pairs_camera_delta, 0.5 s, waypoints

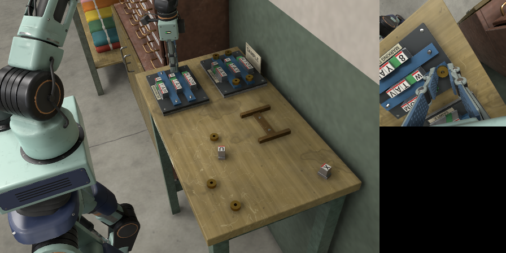R -56 -220 1295, 8 73 68, 1 -68 73, 24. Base. Camera 1622, -9 -73 -68

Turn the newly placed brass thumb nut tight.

position x=+0 y=+1 z=+0 rotation rx=+5.0 ry=+44.8 rz=+41.1 grip=-9 | base forward=+0 left=+0 turn_left=+0.0
